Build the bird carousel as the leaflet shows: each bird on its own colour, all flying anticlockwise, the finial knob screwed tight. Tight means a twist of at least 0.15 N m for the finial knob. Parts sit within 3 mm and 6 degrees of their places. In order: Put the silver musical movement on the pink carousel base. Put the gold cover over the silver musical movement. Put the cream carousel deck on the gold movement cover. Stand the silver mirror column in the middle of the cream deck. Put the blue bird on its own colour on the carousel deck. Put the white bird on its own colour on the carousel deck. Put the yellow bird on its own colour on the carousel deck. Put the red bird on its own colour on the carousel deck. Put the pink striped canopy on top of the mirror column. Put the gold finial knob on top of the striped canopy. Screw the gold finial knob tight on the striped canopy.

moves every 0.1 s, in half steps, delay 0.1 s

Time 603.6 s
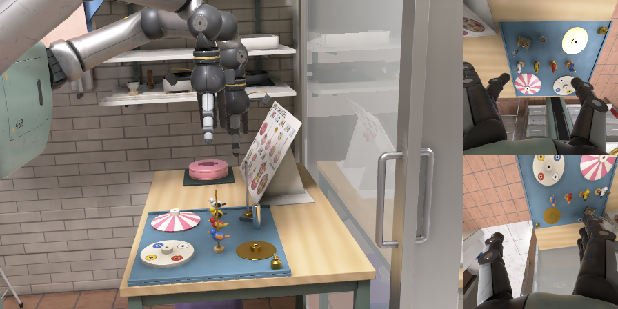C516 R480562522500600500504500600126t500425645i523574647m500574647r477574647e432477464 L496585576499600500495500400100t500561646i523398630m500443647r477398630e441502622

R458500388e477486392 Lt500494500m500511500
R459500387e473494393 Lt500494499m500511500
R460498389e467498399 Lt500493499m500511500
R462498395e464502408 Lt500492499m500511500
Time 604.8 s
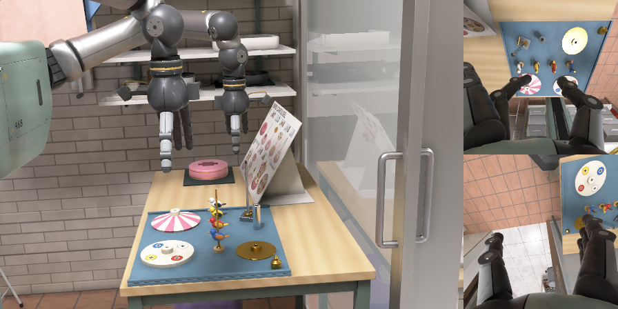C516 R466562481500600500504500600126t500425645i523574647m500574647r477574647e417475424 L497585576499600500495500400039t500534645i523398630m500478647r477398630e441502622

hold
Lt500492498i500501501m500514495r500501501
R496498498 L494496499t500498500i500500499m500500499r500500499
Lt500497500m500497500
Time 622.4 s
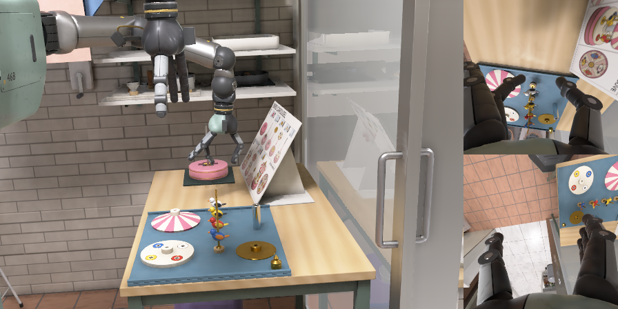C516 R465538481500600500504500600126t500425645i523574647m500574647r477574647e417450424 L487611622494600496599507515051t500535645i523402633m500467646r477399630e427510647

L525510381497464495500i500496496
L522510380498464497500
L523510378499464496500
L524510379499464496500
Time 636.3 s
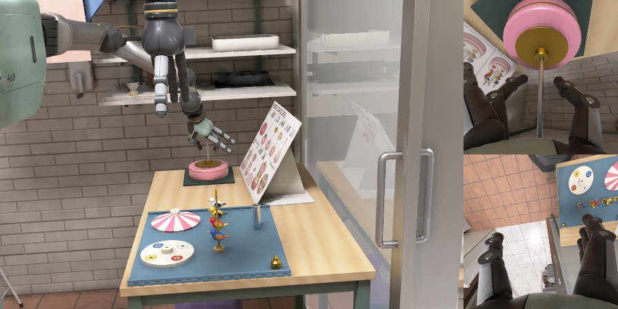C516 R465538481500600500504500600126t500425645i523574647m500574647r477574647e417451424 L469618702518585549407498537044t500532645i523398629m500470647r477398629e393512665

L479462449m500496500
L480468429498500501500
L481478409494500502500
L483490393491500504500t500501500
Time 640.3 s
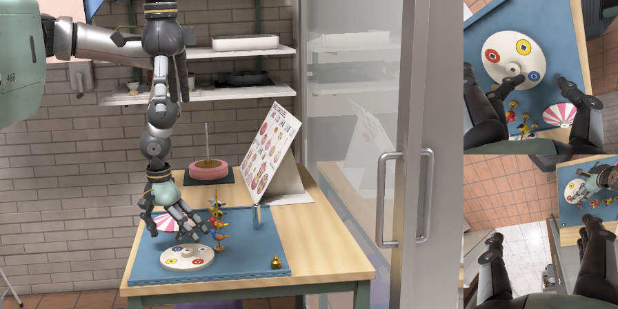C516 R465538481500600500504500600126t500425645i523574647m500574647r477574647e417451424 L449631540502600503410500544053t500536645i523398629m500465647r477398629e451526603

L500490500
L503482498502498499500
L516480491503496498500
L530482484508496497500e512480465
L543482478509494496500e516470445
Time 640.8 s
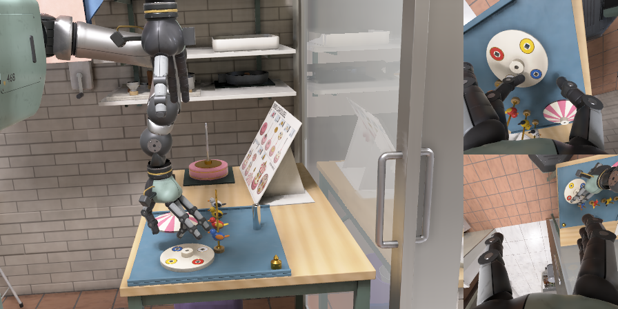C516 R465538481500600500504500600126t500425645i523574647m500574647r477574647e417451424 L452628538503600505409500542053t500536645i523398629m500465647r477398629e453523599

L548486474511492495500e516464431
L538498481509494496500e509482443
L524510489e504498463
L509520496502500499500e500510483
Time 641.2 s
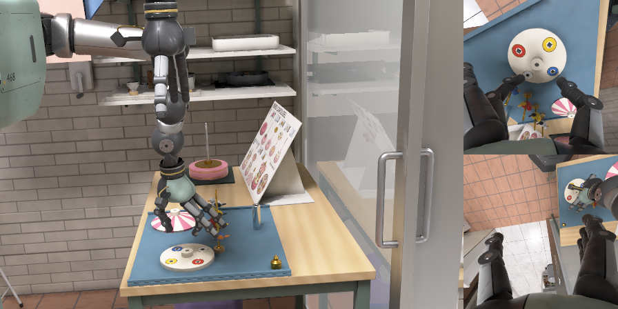C516 R465538480500600500504500600126t500425645i523574647m500574647r477574647e417451424 L461627534505599513408500538053t500536645i523398629m500465647r477398629e455518588

L503522501e499514491
L498514504e498514497
hold
hold
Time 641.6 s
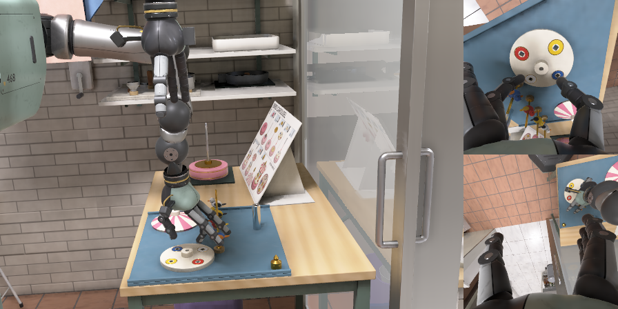C516 R465538481500600500504500600126t500425645i523574647m500574647r477574647e417451424 L462630534505599513408500539053t500536645i523398629m500465647r477398629e455521587

hold
L497508499t500498500m500502500
L497520499t500495500m500505500
L498530501t500492500m500509500
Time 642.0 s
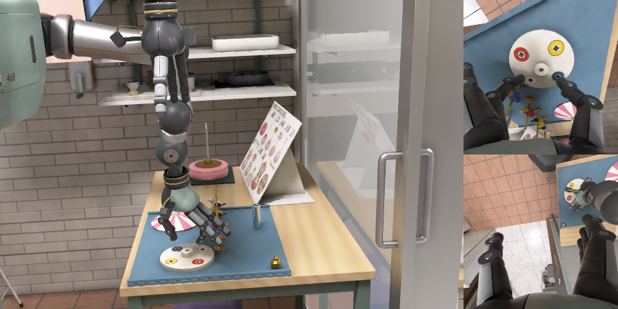C516 R465538481500600500504500600126t500425645i523574647m500574647r477574647e417451424 L462634533505599513408500539048t500534645i523398629m500468647r477398629e454522586

L498534501t500489500m500511500
L497530502t500488500m500512500
L498520501t500488500m500512500
Lt500499500m500503499
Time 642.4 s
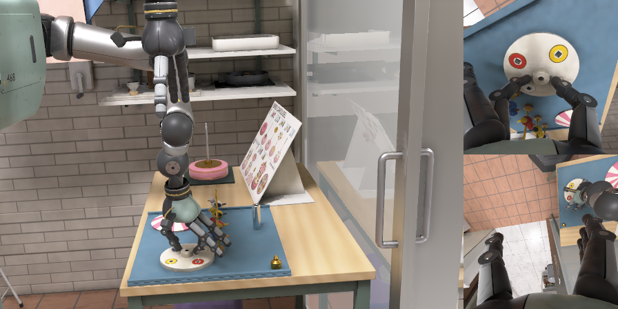C516 R465538481500600500504500600126t500425645i523574647m500574647r477574647e417451424 L462639533505599513408500539026t500523645i523398629m500479647r477398629e454526585

Lt500496499i500502502m500508497r500502502
Lt500492497i500506505m500514495r500505505
Lt500490496m500516494r500506505
Li500506505r500506505
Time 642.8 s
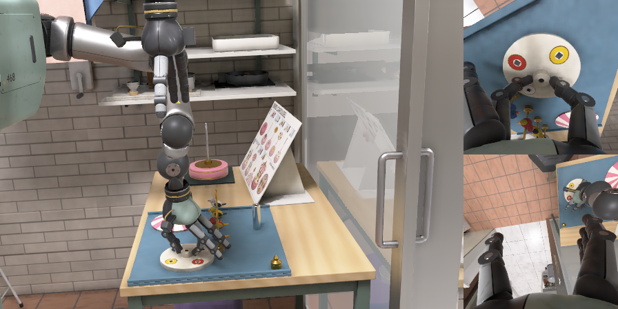C516 R465538481500600500504500600126t500425645i523574647m500574647r477574647e417451424 L462639533505599513408500539024t500523645i523402633m500481646r477402633e454527585

Lt500489497i500506505m500516495r500506505
Li500507505r500507505
L498486501i500507505r500507505
L498470501t500490497i500506504m500516494
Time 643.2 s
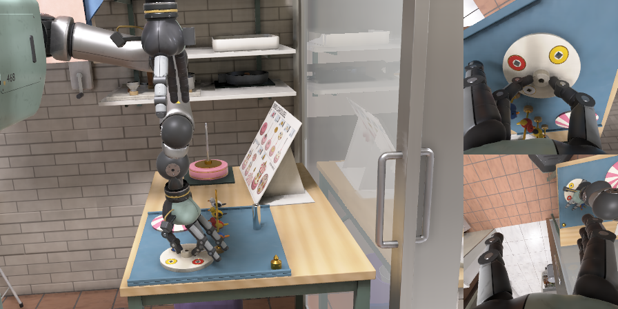C516 R465538481500600500504500600126t500425645i523574647m500574647r477574647e417451424 L462638533505599513408500539024t500522645i523410639m500480647r477410639e454526585

L498448501i500506504r500505503e507468503
L497430502e508452509
L496418505
L497416514r500503502e505438518
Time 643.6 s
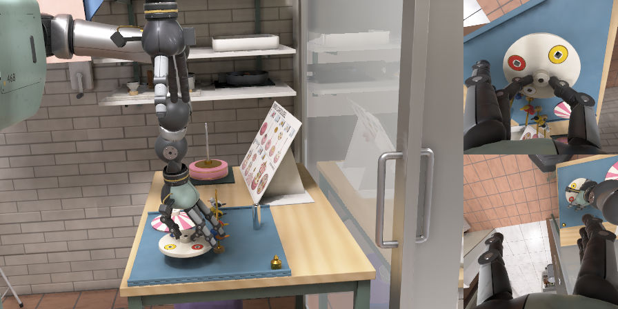C516 R465538481500600500504500600126t500425645i523574647m500574647r477574647e417451424 L462623534506599512408500539024t500522645i523415642m500481647r477414642e455517588

L499424534500502500500e503426529
L502432559501506502500e494432552
L500442589501508502500i500499499e484450583
L502448610500510500500r500499499e472458611
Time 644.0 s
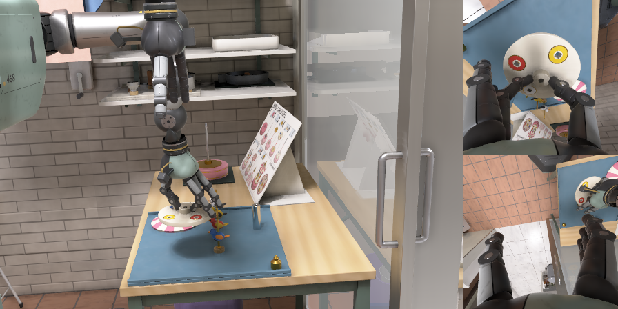C516 R465538480500600500504500600126t500425645i523574647m500574647r477574647e417451424 L462610546506599513409500542024t500522645i523415643m500481647r477416643e454503601

L501462623500512500500e461466616
L501472625501512502500i500502501r500500499e451474613
L504476626501512502500i500503502r500502501e442482610
L503478624500512500500r500504502e431486608
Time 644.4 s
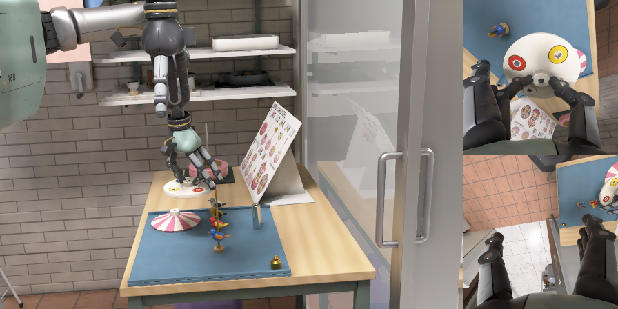C516 R465538481500600500504500600126t500425645i523574647m500574647r477574647e417451424 L464603573507599512414500550024t500522645i523416643m500481647r477416643e443497627

L503478624502512499500r500505502e425486600
L501478625503512501500i500500499r500503501
L504478626501512502500i500499499r500503501
L503480624500512500500i500500499
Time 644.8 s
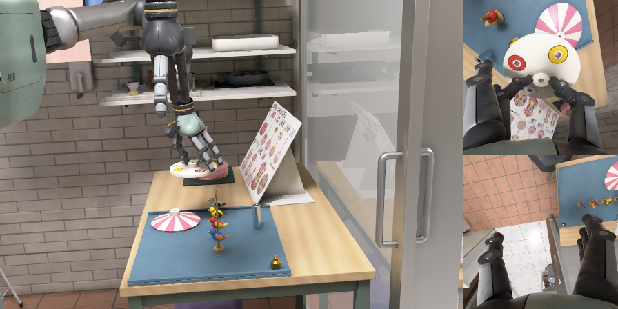C516 R465538481500600500504500600126t500425645i523574647m500574647r477574647e417451424 L465599600508599511419500558024t500522645i523418643m500481647r477421644e424495648

L503478624500512500500i500503501
L501478625503512501500
L503478624503512501500i500504502
L504476623502512499500
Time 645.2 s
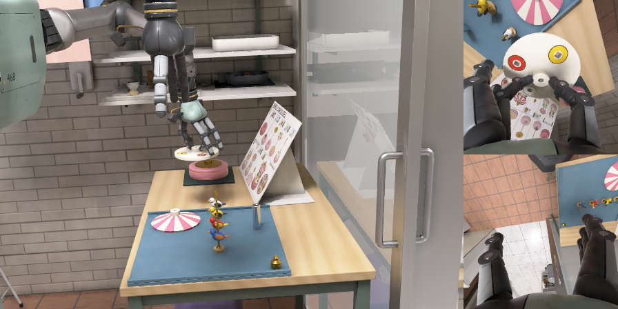C516 R465538481500600500504500600126t500425645i523574647m500574647r477574647e417451424 L466594632509599510425500566024t500522645i523421645m500481647r477422645e404499661

L504476623502512499500
L503478624502514499500
L501478623502514499500
L503478621503512501500
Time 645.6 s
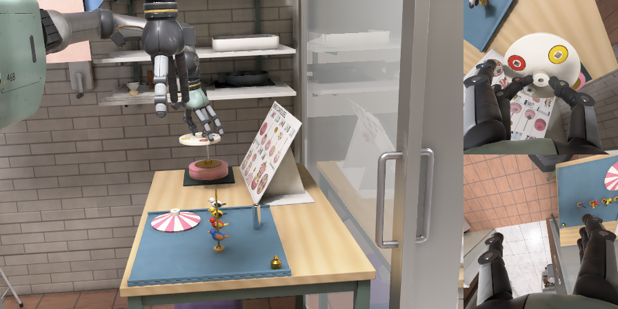C516 R465538481500600500504500600126t500425645i523574647m500574647r477574647e417451424 L467590656510599509431501572024t500522645i523422645m500481647r477422645e391503666

L503478621501512502500
L503478621502512499500
L502478620502512499500e509490496
L501480615503512501500e522482493
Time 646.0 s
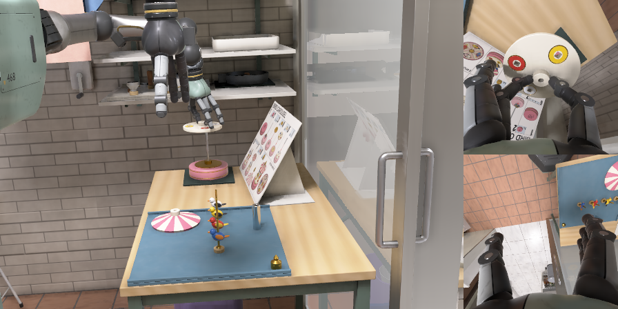C516 R465538481500600500504500600126t500425645i523574647m500574647r477574647e417451424 L468586683511599508438501578024t500522645i523422645m500481647r477422645e389503667

L502482598503510501500
L502486581503508501500
L502492557502506499500
L500500536502504499500
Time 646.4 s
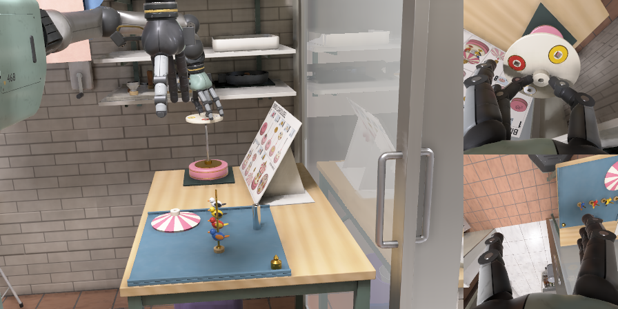C516 R465538481500600500504500600126t500425645i523574647m500574647r477574647e417451424 L470584702511599507443501582024t500522645i523422645m500481647r477422645e396500664

L497506517
L497510502
L496508498
L498502497502500499500
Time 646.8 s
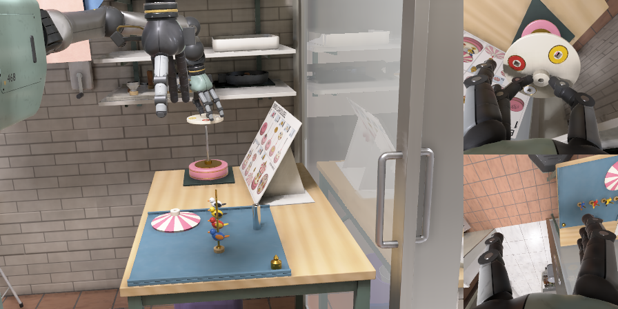C516 R465538481500600500504500600126t500425645i523574647m500574647r477574647e417451424 L470587704511599507444500583024t500522645i523422645m500481647r477422645e398501664

hold
hold
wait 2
L497494495
L495494493
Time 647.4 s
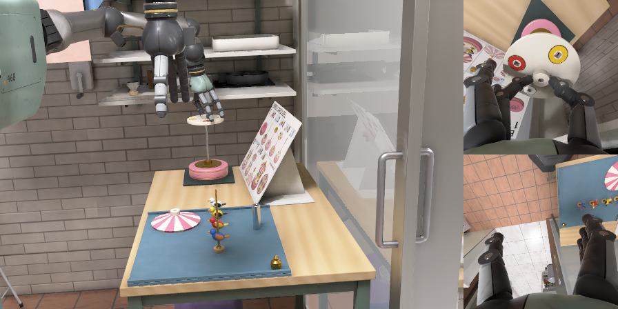C516 R465538481500600500504500600126t500425645i523574647m500574647r477574647e417451424 L470587704512599508444500583024t500522645i523422645m500481647r477422645e397501664

hold
hold
hold
L498498497500502500500
L499502498498504501500
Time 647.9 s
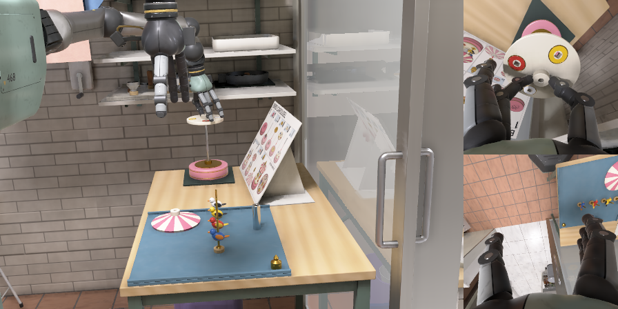C516 R465538481500600500504500600126t500425645i523574647m500574647r477574647e417451424 L470586704512599508444500583024t500522645i523422645m500481647r477422645e397501664

L499504498498504501500
L501502497
L499502498
L496502498
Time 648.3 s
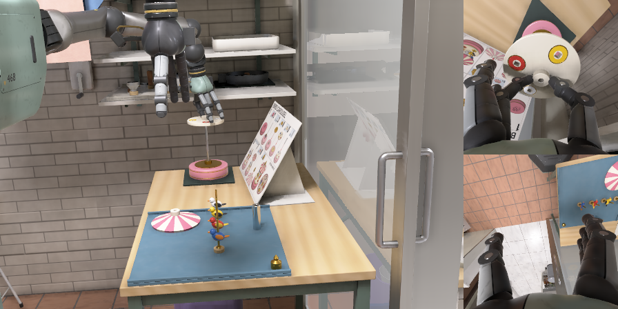C516 R465538481500600500504500600126t500425645i523574647m500574647r477574647e417451424 L470588704511599507446500584024t500522645i523422645m500481647r477422645e399501664

L495504496
L495504496
L496504498
L498502497
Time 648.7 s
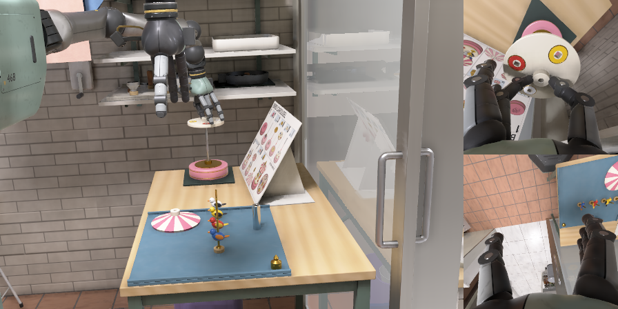C516 R465538481500600500504500600126t500425645i523574647m500574647r477574647e417451424 L470590704511599507446500584024t500522645i523422645m500481647r477422645e398501664

L498502497
L498504497
L496506498
L496506498
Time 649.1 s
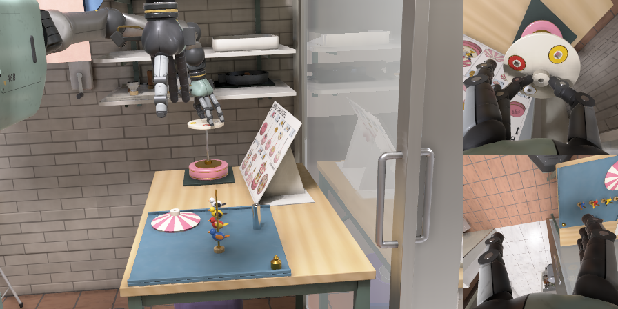C516 R465538481500600500504500600126t500425645i523574647m500574647r477574647e417451424 L470591704511599507446500584024t500522645i523422645m500481647r477422645e399502664

L496504498
hold
L498498497
hold
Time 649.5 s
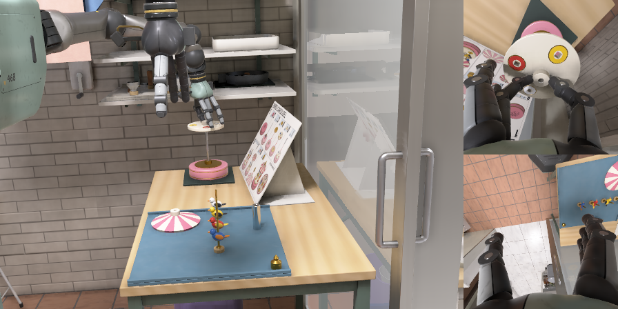C516 R465538481500600500504500600126t500425645i523574647m500574647r477574647e417451424 L470593704511599507446500584024t500522645i523422645m500481647r477422645e399502664

hold
L497508499504500492500
L496522498510500486500
L493532497514500481500
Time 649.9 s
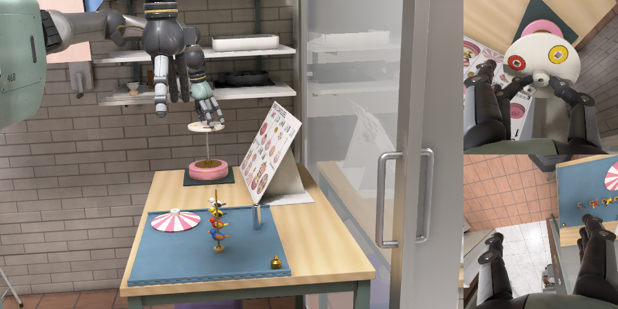C516 R465538481500600500504500600126t500425645i523574647m500574647r477574647e417451424 L470595704516598510446500584024t500522645i523422645m500481647r477422645e393504665

L495538496514502478500
L494542495515502475500
L494544495516500474500
L495544496516500474500
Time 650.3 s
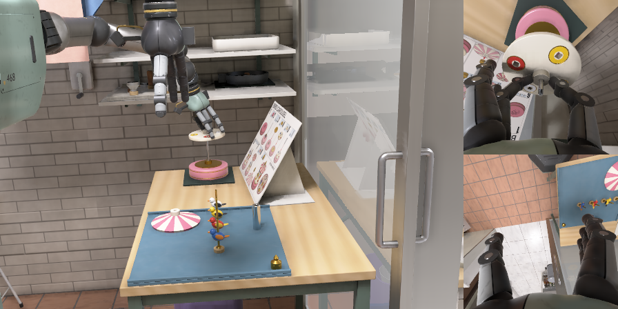C516 R465538481500600500504500600126t500425645i523574647m500574647r477574647e417451424 L470605703532592521446500584024t500522645i523422645m500481647r477422645e379510668

L495544496515500475500
L495544496511500480500
L496542498507500488500
L499540498
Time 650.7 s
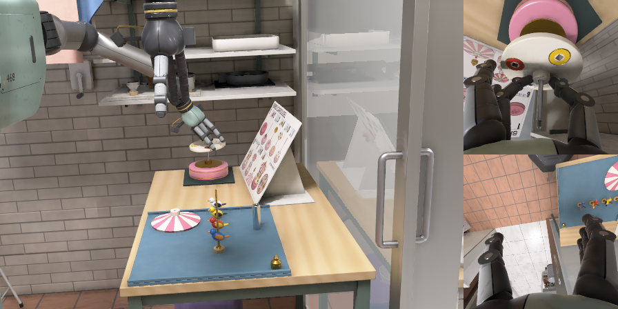C516 R465538481500600500504500600126t500425645i523574647m500574647r477574647e417451424 L469614703544585528446500584024t500522645i523422645m500481647r477422645e375511669

L499538498
L498534497
L496526498
L497518499
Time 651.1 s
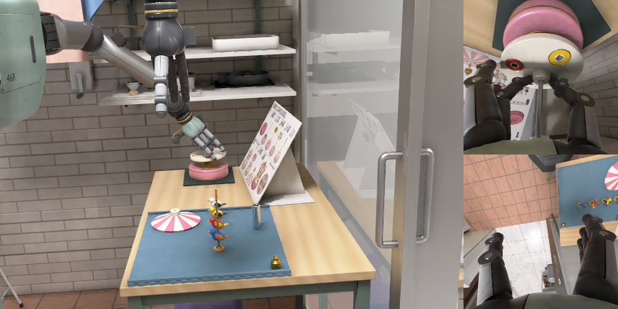C516 R465538481500600500504500600126t500425645i523574647m500574647r477574647e417451424 L469623703545585528446501584024t500522645i523422645m500481646r477422645e381512668

L499510498
L498504497
hold
hold
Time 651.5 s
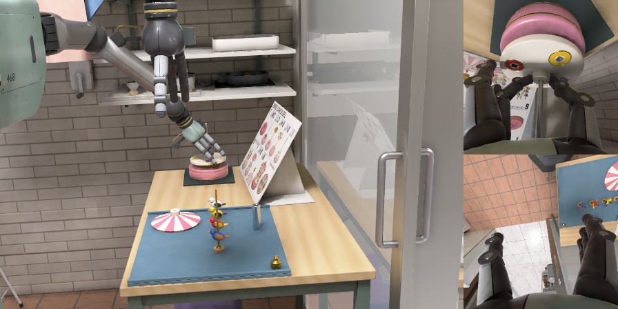C516 R465538481500600500504500600126t500425645i523574647m500574647r477574647e417451424 L469625703545585528446501584024t500522645i523422645m500481646r477422645e382512668

L497500499502500499500t500495499m500508498
Lt500501500m500501500
Lm500499500
Lt500501500
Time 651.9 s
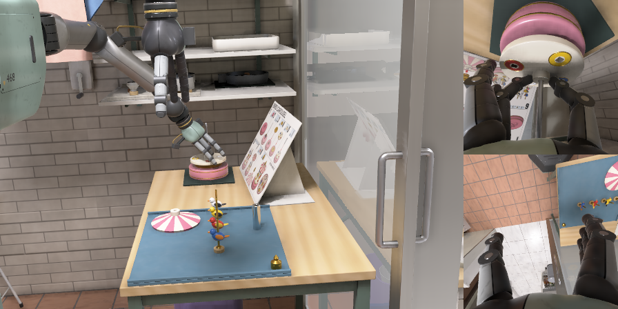C516 R465538481500600500504500600126t500425645i523574647m500574647r477574647e417451424 L469625703545584529446500584026t500523645i523422645m500479647r477422645e382512668

L497498499t500501500m500499500
Lm500499500
Lt500506500i500498499m500495500r500498499
Lt500511500i500487493m500490500r500488494
Lt500512500i500486492m500488500r500486492
L493492493t500506500i500486492m500495500r500486492
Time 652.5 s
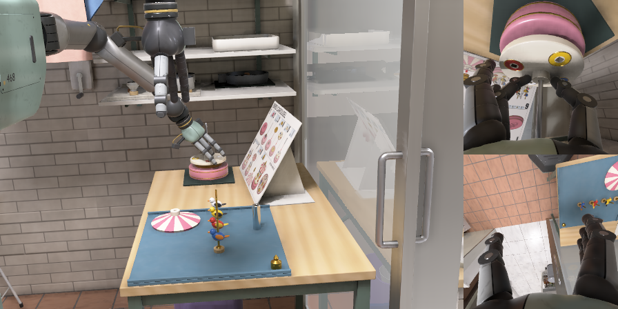C516 R465538481500600500504500600126t500425645i523574647m500574647r477574647e417451424 L469625703545584529446500584039t500529645i523416642m500473647r477415642e382512668

L481482486t500506500i500488492m500495499r500488491
L472470480500500500500t500502500i500490492m500499500r500490492
Re503500505 L468462474t500499500i500493494r500493494e450492505
L472462459498502501500m500501500r500495496
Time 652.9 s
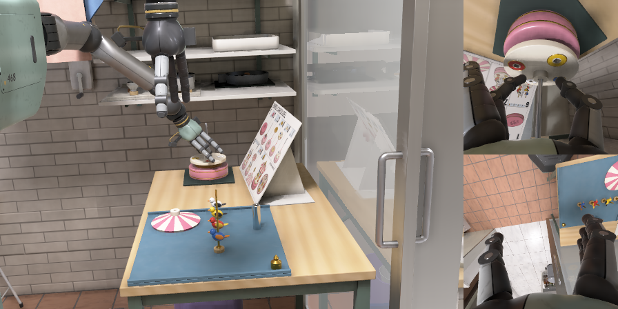C516 R465538481500600500504500600126t500425645i523574647m500574647r477574647e417451424 L465621701545585529446500584050t500535645i523402633m500467646r477401632e372511669

L484468438498504504500
L510474416496506505500i500498499m500501500
L525484395495506506500
L535488384493506507500
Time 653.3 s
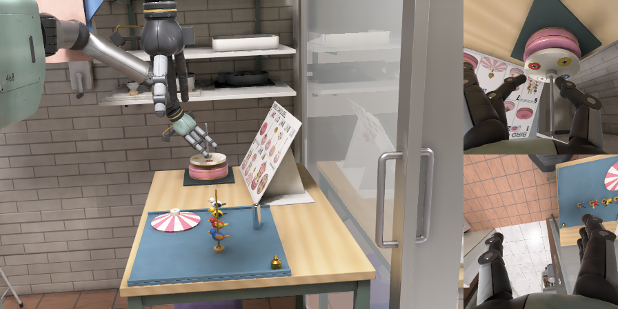C516 R465538481500600500504500600126t500425645i523574647m500574647r477574647e417451424 L465615682543587525449501586047t500533645i523397629m500468646r477398629e370510669

L541492382494508509500
L542496381494508509500
L544498380494508509500i500498498
L545498382494508509500
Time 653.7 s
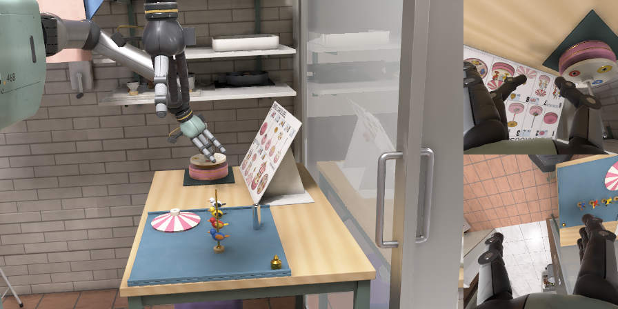C516 R465538481500600500504500600126t500425645i523574647m500574647r477574647e417451424 L473614660539590519453502588047t500533645i523399631m500468647r477398629e385511667

L547498381494508509500e601500474
L545498382494508509500e603498466
L546496384496508508500e603498459
L545498382494508509500
